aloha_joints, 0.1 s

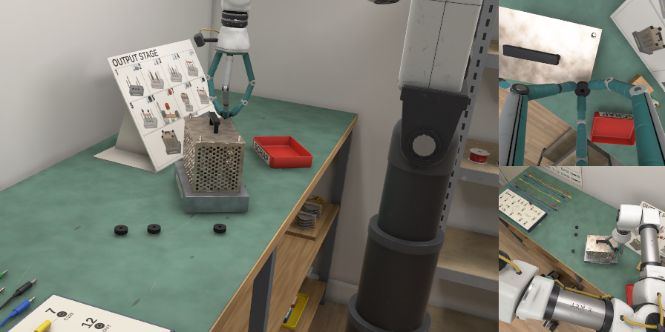R joints 47 68 -57 100 -106 85 -75, 455 -359 176, 0 0 -100, 22 -98 0, 19, tips 0 -16 197, 15 8 198, -12 7 197. Torso joints 540. Base. Camera 8 906 560, 27 -89 -36, -94 -32 9
[0.827, 1.189, -0.995, 1.746, -1.856, 1.490, -1.304, 0.11, 0.000, -0.016, 0.197, 0.015, 0.008, 0.198, -0.012, 0.007, 0.197, 0.540, 0.000, 0.000, 0.000]

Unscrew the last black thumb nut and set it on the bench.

[0.846, 1.197, -1.024, 1.750, -1.847, 1.476, -1.902, 0.02, 0.000, -0.003, 0.192, -0.007, -0.007, 0.188, 0.006, 0.000, 0.190, 0.540, 0.000, 0.000, 0.000]
